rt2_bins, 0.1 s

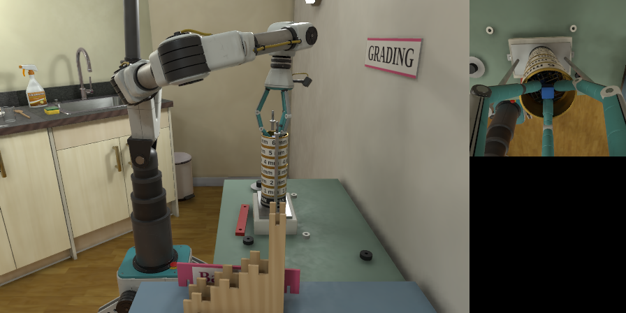R 482 -292 279, -8 -8 -99, -55 -83 11, 21, tips 0 -17 199, 15 9 199, -13 8 199. Base. Camera 355 -1303 569, 0 95 -33, 100 -1 -2

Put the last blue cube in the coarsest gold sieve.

0 128 128 128 128 128 128 221 128 128 128 128 128 128 128 128 128 128 128 128
